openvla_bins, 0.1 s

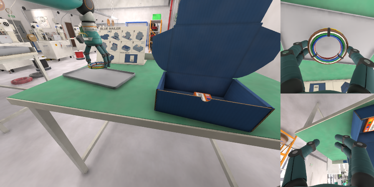R 372 -13 104, 27 60 75, -83 -26 50, 40, tips 0 -29 145, 12 28 146, -12 28 146. L -227 -161 506, 0 85 53, -94 -18 28, 99, tips 0 60 145, 12 -55 146, -12 -57 146. Base. Head 25 32. Camera 207, 0 -85 -53

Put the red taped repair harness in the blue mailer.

128 128 128 128 128 128 80 128 128 128 128 128 128 128 128 128 138 131 114 128 128 128 171 128 128 128 128 128 128 128 128 128 128 128 128 128 128
